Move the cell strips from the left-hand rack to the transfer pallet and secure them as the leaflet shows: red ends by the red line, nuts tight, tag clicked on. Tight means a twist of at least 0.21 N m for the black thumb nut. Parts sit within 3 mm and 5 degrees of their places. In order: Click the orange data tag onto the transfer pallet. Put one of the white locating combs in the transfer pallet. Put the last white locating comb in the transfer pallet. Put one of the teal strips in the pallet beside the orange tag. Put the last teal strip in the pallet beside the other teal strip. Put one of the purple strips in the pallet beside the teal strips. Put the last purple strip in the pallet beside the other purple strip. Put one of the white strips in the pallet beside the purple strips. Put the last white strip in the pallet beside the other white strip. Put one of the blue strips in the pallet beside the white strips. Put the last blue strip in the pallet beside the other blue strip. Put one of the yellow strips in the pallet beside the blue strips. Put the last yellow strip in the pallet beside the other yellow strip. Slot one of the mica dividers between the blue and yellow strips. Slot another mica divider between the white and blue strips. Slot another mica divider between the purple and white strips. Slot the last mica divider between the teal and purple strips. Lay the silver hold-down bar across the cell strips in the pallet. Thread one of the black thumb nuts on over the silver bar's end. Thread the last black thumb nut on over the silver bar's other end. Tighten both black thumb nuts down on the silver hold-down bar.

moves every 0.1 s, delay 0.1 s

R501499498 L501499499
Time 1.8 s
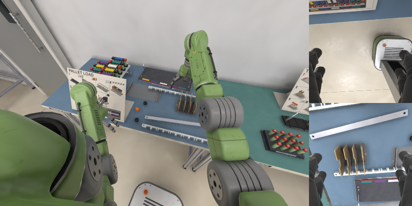C551 R543621377500600500407500537126t518426647i518574647m482574647r482426647e547573301 L430652339500600500593500463126t518574647i518426647m482426647r482574647e455617271 E521551

E490505
E466517
L500499498 E439532
E423540
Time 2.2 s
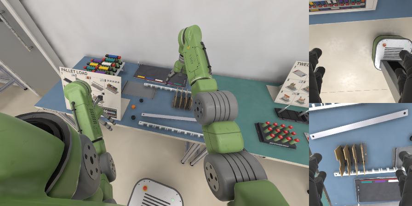C553 R532620380500600500405500530126t518426647i518574647m482574647r482426647e541572305 L422651334500600500595500470126t518574647i518426647m482426647r482574647e452616268 E517553

E429537
E453524
hold
hold
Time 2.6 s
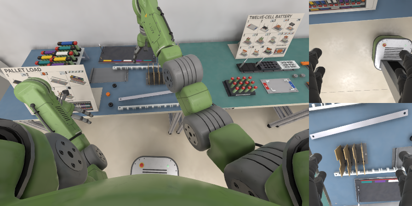C562 R491618386500600500400500503126t518426647i518574647m482574647r482426647e520570316 L398649312500600500600500497126t518574647i518426647m482426647r482574647e444614257 E501562

hold
hold
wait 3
R501494498e500495501 L501494499e499495501
R501486498e500487501 L501486499e499487501
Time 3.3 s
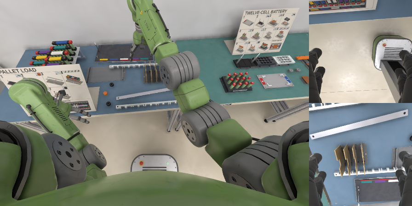C562 R488618386500600500400500501126t518426647i518574647m482574647r482426647e519570317 L396649310500600500600500499126t518574647i518426647m482426647r482574647e444614256 E500562

R501478498e500479501 L501478499e499480501
R501474498e500475501 L501473499e499476501
R501472498e500474502 L501472499e499474501
R502474498e500476501 L502475499e500476501
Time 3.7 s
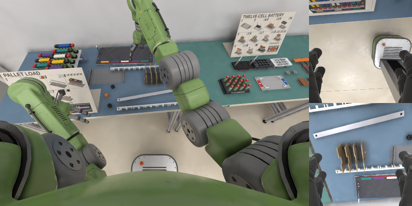C562 R488617386500600500400500501126t518426647i518574647m482574647r482426647e519570317 L396648310500600500600500499126t518574647i518426647m482426647r482574647e444613256 E500562

R502477499e500478501 L502478499e500478501
R501480499e500479501 L501479499e499480501
R501483499e500481501 L500482499e499483501
R501489498e501488500 L501489499e500489500
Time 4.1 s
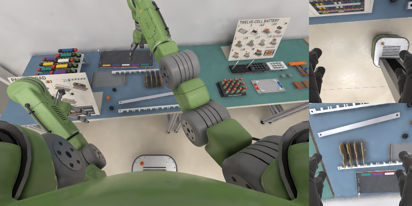C562 R488616386500600500400500501126t518426647i518574647m482574647r482426647e519569317 L396647310500600500600500499126t518574647i518426647m482426647r482574647e444612256 E500562

hold
hold
Re500499501 L501499499e500500500
R502499499 Le499501501
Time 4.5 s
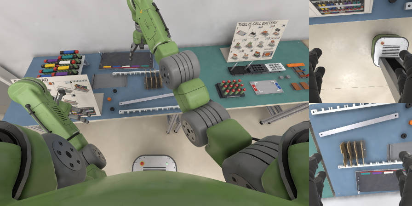C562 R488617386500600500400500501126t518426647i518574647m482574647r482426647e519569317 L396648310500600500600500499126t518574647i518426647m482426647r482574647e444613256 E500562

hold
hold
R504498498 L499497499500502501500t500499500i500501500m500501500r500499500
R516498497502502500500t500506500i500494500m500494500r500506500 L491489505501509504500t500494500i500506500m500506500r500494500
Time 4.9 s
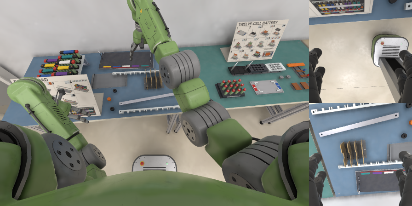C562 R488617386500600500400500501126t518426647i518574647m482574647r482426647e519569317 L396648310500600500600500499126t518574647i518426647m482426647r482574647e444613256 E500562

R531498496503504500500t500512500i500489500m500489500r500511500 L482479512503517508500t500488500i500512500m500512500r500488500
R546497495504506500500t500511500i500489500m500489500r500511500 L474471517504525512500t500489500i500511500m500511500r500489500
R556497494505508500500t500509499i500490499m500490499r500510499 L470465519505530515500t500491500i500511500m500511500r500489500
R561497492505509499500t500506500i500489500m500489500r500511500 L472463519504532515500t500494500i500511500m500511500r500489500
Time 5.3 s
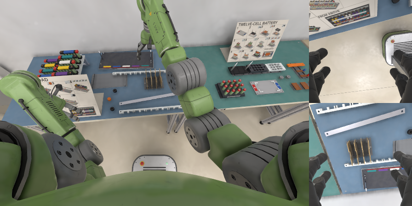C562 R500616385500600504400500506110t518437647i518563647m482563647r482437647e526574312 L389640315490599505596511475109t518563647i518437647m482437647r482563647e441611260 E500562

R563496491505509499500t500505500i500489500m500489500r500511500 L476464517502533515500t500495500i500511500m500511500r500489500
R563496490505509498500t500505500i500488500m500488500r500512500 L480468514501534514500t500495500i500511500m500511500r500489500e489496510
R562496489504509498500t500507500i500489500m500489500r500511500e526506481 L485472512499534513500t500493500i500511500m500511500r500489500e490498508
R562496487504509498500t500508500i500489500m500489500r500511500 L490479508497534512500t500492500i500511500m500511500r500489500e494498505
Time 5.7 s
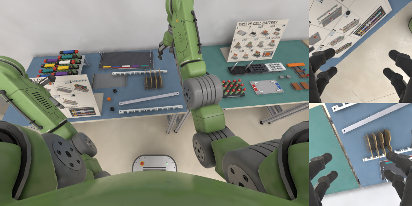C562 R526614382502599513402499520089t518445647i518550647m482550647r482450647e538581303 L377625324475595517568530433088t518555647i518450647m482450647r482550647e435608265 E500562

R562496485505509498500t500508500i500488500m500488500r500512500 L495486504495534511500t500492500i500511500m500511500r500489500
R561497482505509497500t500509500i500488500m500488500r500512500 L497490502494534510500t500491500i500512500m500512500r500488500
R561496480505509497500t500509500i500489500m500489500r500511500 L498490501494534510500t500491500i500511500m500511500r500489500
R559497477505509497500t500509500i500495500m500495500r500505500 L499489501494533511500t500491500i500505500m500505500r500495500
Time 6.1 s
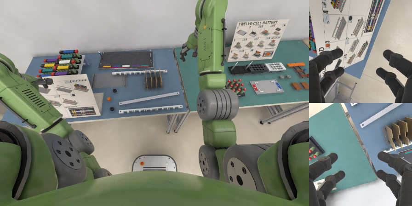C562 R553612376506598521405499532064t518455647i518535647m482535647r482465647e549585294 L373618327471592525520532407064t518544647i518464647m482464647r482536647e434606266 E500562

R558497474505509497500t500511500i500496500m500496500r500504500e510505488 L499489501494533512500t500489500i500504500m500504500r500496500e494508505
R557496472505510497500t500501500 L498488500494533512500t500497499i500505499m500505499r500495499e492509506
R555497470505510497500t500508498i500485496m500485496r500515496 L497488500493533513500t500488497i500521494m500521494r500479494e494502503
R553498467504509496500t500503500i500499500m500499500r500501500 L497487500493532513500t500495500i500501500m500501500r500499500e497498501
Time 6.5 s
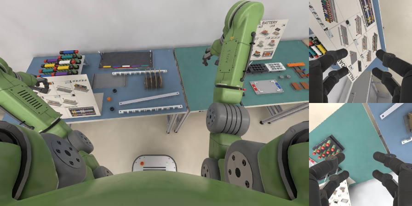C562 R578611366513595528411499545047t518466647i518529647m482529647r482471647e556591284 L372614328469590532468522408046t518533647i518471647m482471647r482529647e432608267 E500562

R553497465504509496500t500505500 L497487500494531513500t500492499i500507498m500507498r500493498e496499501
R552497463505509496500t500502501e507508491 L498489499495525511500t500501501i500490502m500491502r500510502e497499501
R550497461504509496500 L499492499496518508500
R549496460504509496500r500499500 L500495499498509504500i500493502m500493502r500507502
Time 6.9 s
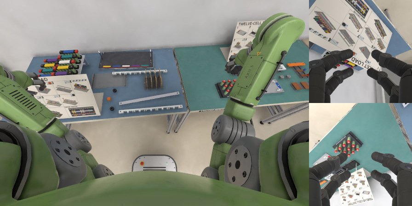C562 R600609351521592532417499556040t518471647i518527647m482527647r482473647e562598275 L371608329469587538428504430030t518526646i518479645m482479645r482521645e431607267 E500562

R548497459504509496500
R545497461504509496500 L500500499500500500500
R539498465503508496500 Lm500499500
R530499472502506497500
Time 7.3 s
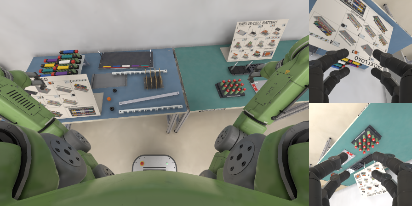C562 R621607335531588535425499567040t518472647i518528647m482528647r482472647e565603268 L371607329469587539423500437040t518528646i518472647m482473647r482528647e430606267 E500562

R521498480501504498500
R511499489
R504499496500501499500
hold
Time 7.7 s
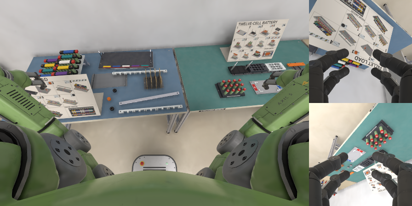C562 R630607326535587535430500571040t518472647i518528647m482528647r482472647e567604265 L371607329469587539423500437040t518528646i518472647m482472647r482528647e430606267 E500562

hold
hold
hold
L500499497
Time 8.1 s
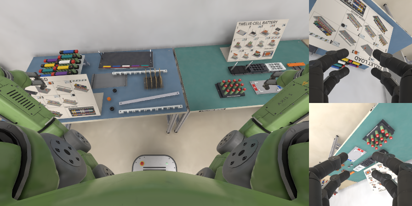C562 R631607326536587535430500571040t518472647i518528647m482528647r482472647e567605265 L371607329469587539423500437040t518528646i518472647m482472647r482528647e430606267 E500562

R500499498
L500499498
hold
hold
L498500512499510499500
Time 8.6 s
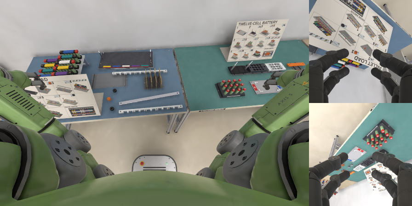C562 R631607326536586535430500571040t518472647i518528647m482528647r482472647e567605265 L370607329469587539423500437040t518528646i518472647m482472647r482528647e430606267 E500562

L496502527497521498500
L493503537496529497500
L492503543496533497500
L493503544495535497500
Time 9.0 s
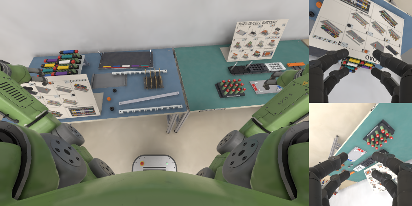C562 R630607326536587535430500571040t518472647i518528647m482528647r482472647e567605265 L369608339482589541409501459040t518528646i518472647m482472647r482528647e423601273 E500562

L496503543495536498500
L499502540495535499500
L501501537495535500500
L504501535496535501500
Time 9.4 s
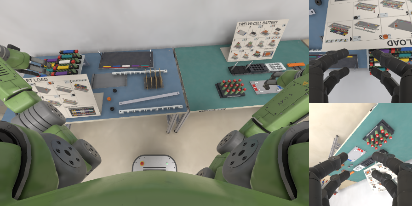C562 R631607325536586535430500571040t518472647i518528647m482528647r482472647e568605264 L368610358507593535401504511040t518528646i518472647m482472647r482528647e412587287 E500562

L506502532496535501500e485469536
L510502529495535502500e489474537
L512502525496535504500e495478536
L516502521496535504500e501482532
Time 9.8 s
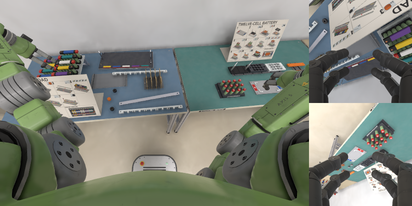C562 R631607325536586535430500571040t518472647i518528647m482528647r482472647e567605264 L371612372522596519420507560040t518528646i518472647m482472647r482528647e405573303 E500562

L520501517496535505500e506484529
Re500501501 L523502513497535506500e513487522
Re501502501 L526502508498535506500e518491517
L530502504498535506500e522500512
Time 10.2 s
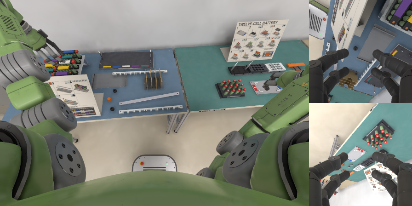C562 R631607325536586535430500571040t518472647i518528647m482528647r482472647e567605264 L379614379521598501461508592040t518528646i518472647m482472647r482528647e407565314 E500562

L532502501499534506500e526507507
L535504496499534506500e530513500
L537503493499535506500e532515494
L540503490500535506500e534517488
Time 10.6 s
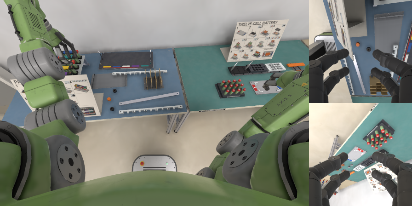C562 R631607325536586535430500571040t518472647i518528647m482528647r482472647e567605264 L392616380509599491512508599040t518528646i518472647m482472647r482528647e418568317 E500562

L542503487501535506500
L543504484502535506500e534518477
L543505483502534505500e532520474
L541513484502531505500
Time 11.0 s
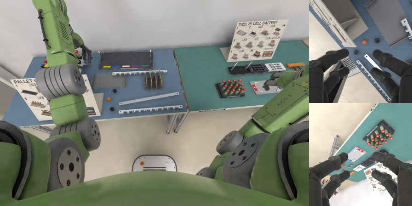C562 R631607325536587535430500571040t518472647i518528647m482528647r482472647e567605264 L409617375494600493560510580040t518528646i518472647m482472647r482528647e433576308 E500562

L535522485501527504500
L522535490500518502500
L510544495500509500500
L503549498
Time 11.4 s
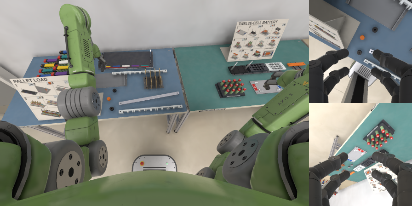C562 R630607325536587535430500571040t518472647i518528647m482528647r482472647e567605265 L423626370486599500585513551040t518528646i518472647m482472647r482528647e442587297 E500562

L499549499e501527494
L499548499
L500547499
L500547498
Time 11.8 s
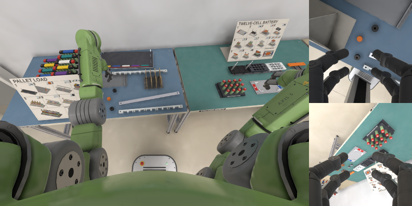C562 R631606325536587535430500571040t518472647i518528647m482528647r482472647e568605264 L424647369486599499586512549040t518528646i518472647m482472647r482528647e444599295 E500562

L500546498
L499537499
L499527499
L499514499
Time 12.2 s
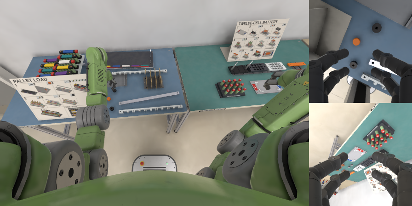C562 R631606325536587535430500571040t518472647i518528647m482528647r482472647e567605265 L424666370486599499586512549040t518528646i518472647m482472647r482528647e443609294 E500562

hold
hold
hold
L500500499
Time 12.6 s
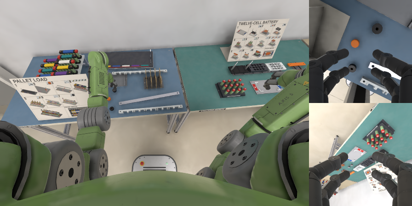C562 R631606325536587535430500571040t518472647i518528647m482528647r482472647e567605264 L424670369486599499586512549040t518528646i518472647m482472647r482528647e444611293 E500562

hold
L499505499t500499500i500501500m500501500r500499500e500497500
L498515497
L498524495
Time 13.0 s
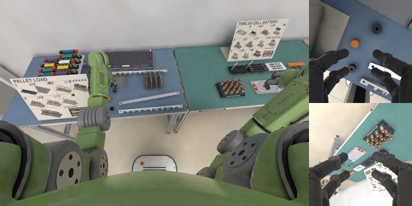C562 R631607325536587535430500571040t518472647i518528647m482528647r482472647e567605264 L424672370486599500586512549039t518528646i518472647m482472647r482528647e443611293 E500562

L498528495
L498525496
L499521496
L499514497
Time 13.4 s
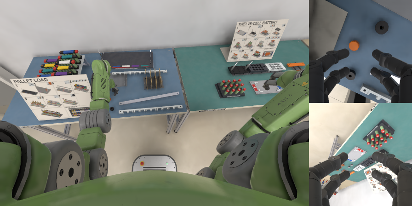C562 R631607325536587535430500571040t518472647i518528647m482528647r482472647e567605264 L423683368486599499586512549038t518527646i518473647m482473647r482527647e443615292 E500562

L499506498
L500500499
hold
hold
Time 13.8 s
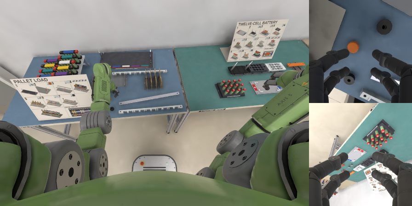C562 R631607325536587535430500571040t518472647i518528647m482528647r482472647e567605264 L423687368486599500586512549038t518527646i518473647m482473647r482527647e443616292 E500562

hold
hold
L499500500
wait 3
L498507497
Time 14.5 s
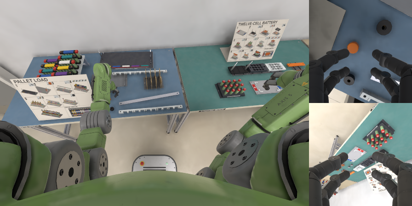C562 R631607325536587535430500571040t518472647i518528647m482528647r482472647e567605264 L423687368486599500586512549038t518527646i518473647m482473647r482527647e443616292 E500562

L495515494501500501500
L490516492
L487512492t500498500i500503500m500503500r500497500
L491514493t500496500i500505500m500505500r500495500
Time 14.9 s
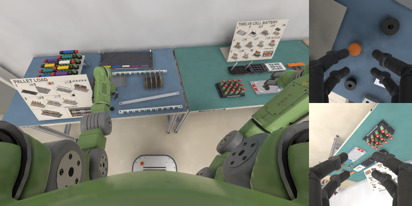C562 R631607325536587535430500571040t518472647i518528647m482528647r482472647e567605264 L421692366486599500586512549038t518527646i518473647m482473647r482527647e443619291 E500562

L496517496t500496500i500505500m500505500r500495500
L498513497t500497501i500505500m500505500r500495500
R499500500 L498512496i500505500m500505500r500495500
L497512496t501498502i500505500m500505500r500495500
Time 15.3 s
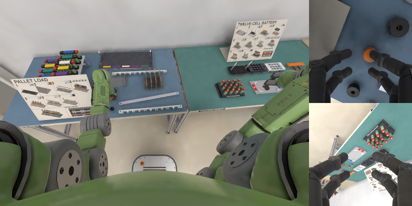C562 R630607326536587535430500571040t518472647i518528647m482528647r482472647e566605265 L418695367486599503586511549028t518522645i518478647m482478647r482522647e441620291 E500562

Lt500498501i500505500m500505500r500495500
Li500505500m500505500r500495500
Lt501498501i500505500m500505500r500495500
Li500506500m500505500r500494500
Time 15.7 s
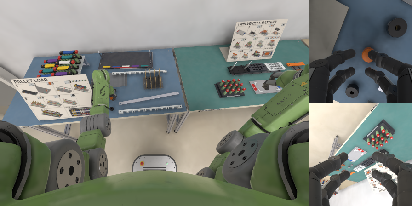C562 R630607326536587535430500571040t518472647i518528647m482528647r482472647e566605265 L418695367486599503587510549020t517520645i518484647m482484647r482516647e441620291 E500562

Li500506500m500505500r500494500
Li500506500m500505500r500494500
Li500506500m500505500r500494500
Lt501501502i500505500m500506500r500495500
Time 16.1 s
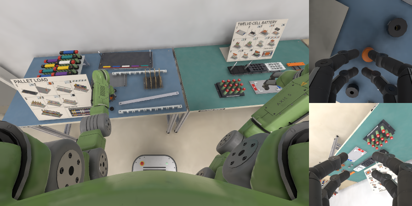C562 R630607326536587535430500571040t518472647i518528647m482528647r482472647e566605265 L418695367486599503587510549013t518520645i518491647m482490647r482509647e441620291 E500562

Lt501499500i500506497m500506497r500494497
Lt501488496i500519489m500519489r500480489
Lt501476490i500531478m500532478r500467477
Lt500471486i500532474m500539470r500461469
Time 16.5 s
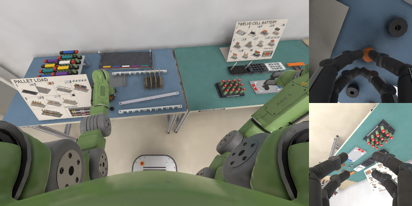C562 R630607326536587535430500571040t518472647i518528647m482528647r482472647e566605265 L418695367486599503587510549002t518519644i518501643m482494646r482505646e441620291 E500562

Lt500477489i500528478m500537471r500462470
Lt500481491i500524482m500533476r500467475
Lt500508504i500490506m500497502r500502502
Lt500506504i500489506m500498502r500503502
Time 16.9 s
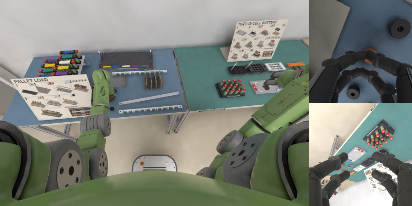C562 R630607326536587535430500571040t518472647i518528647m482528647r482472647e567605265 L418696366486599503586511549000t518514643i518504641m482495645r482504645e441620290 E500562

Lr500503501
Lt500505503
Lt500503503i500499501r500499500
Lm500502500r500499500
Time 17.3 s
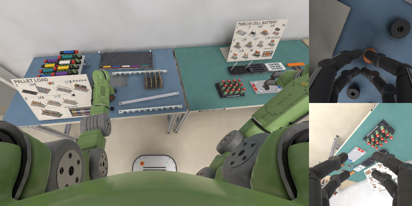C562 R630607326536587535430500571040t518472647i518528647m482528647r482472647e567605265 L418696367486599503586511549004t518514644i518494647m482492647r482508647e441620291 E500562

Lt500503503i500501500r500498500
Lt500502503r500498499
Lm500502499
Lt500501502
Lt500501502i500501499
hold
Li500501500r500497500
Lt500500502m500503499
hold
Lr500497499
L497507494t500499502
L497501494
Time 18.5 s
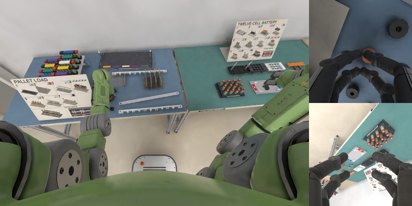C562 R630607326536587535430500571040t518472647i518528647m482528647r482472647e566605265 L418696367486599503586511549000t518512645i518496647m482493647r482507648e441620291 E500562

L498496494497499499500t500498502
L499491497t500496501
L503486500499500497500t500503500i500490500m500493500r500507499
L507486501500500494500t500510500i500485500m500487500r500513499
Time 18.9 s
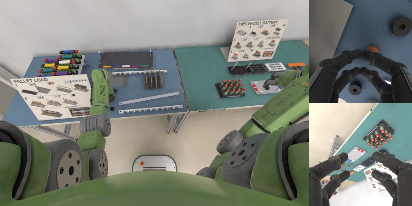C562 R631607325536587535430500571040t518472647i518528647m482528647r482472647e568605264 L419694365487599500586511549000t518510647i518495647m482493647r482507648e442619289 E500562

L509488502500500492500t500515499i500481499m500483499r500518499
L509490503500500492500t500513500i500485500m500485500r500515500
L507493502500500494500
L503497500500500497500
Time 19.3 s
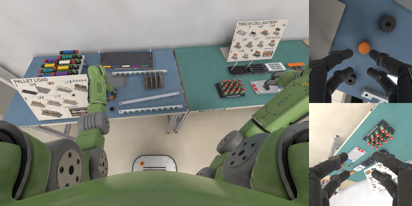C562 R631607325536587535430500571040t518472647i518528647m482528647r482472647e567605265 L422688366497600500587503549031t518524647i518477647m482478647r482523647e440617291 E500562

hold
hold
hold
hold
hold
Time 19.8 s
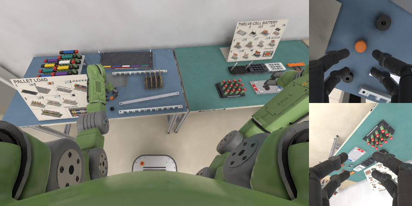C562 R631607325536587535430500571040t518472647i518528647m482528647r482472647e567605264 L423688366499600500587500549038t518527647i518473647m482473647r482527647e440617291 E500562

L500500499
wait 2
L500511499
L499521499t500496500i500503500m500503500r500497500
L499523500t500494500i500506500m500506500r500495500
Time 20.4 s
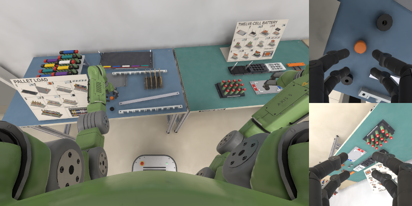C562 R631607325536587535430500571040t518472647i518528647m482528647r482472647e567605264 L423691366500600500587500549037t518527647i518473647m482473647r482527647e440617291 E500562

L499520500t500494500r500495500
L500512499t500494500i500506500m500506500r500495500
Lt500494500i500506500m500506500r500495500
Lt500494500i500506500m500506500r500495500
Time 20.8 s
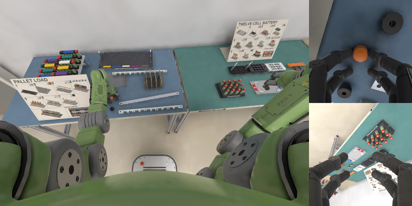C562 R631607325536587535430500571040t518472647i518528647m482528647r482472647e567605264 L423698366500600500587500549024t518519647i518480647m482480647r482521647e440619292 E500562

L500499499500500499500t500500499i500501500m500506500r500495500
Lm500506500r500494500
L499500499500500500500i500501499m500506500r500494500
Lm500506500r500494500
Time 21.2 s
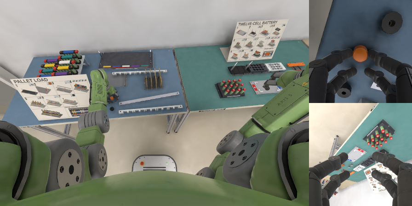C562 R631607325536587535430500571040t518472647i518528647m482528647r482472647e567605264 L423698366500600500587500549024t518519647i518480648m482487647r482514647e440619293 E500562

Lm500506500r500494500
Lm500506499r500494499
Lr500494499
Lt500489496i500518493m500516492r500485492
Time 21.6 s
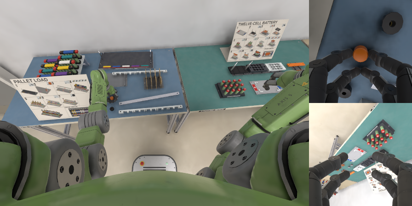C562 R631607325536587535430500571040t518472647i518528647m482528647r482472647e567605264 L423698366500600500587500549024t518520647i518480647m482493647r482508647e440619293 E500562

Lt500477490i500534483m500530480r500471481
Lt500469483i500543473m500539469r500462470
Li500541475m500538470
Lr500463472
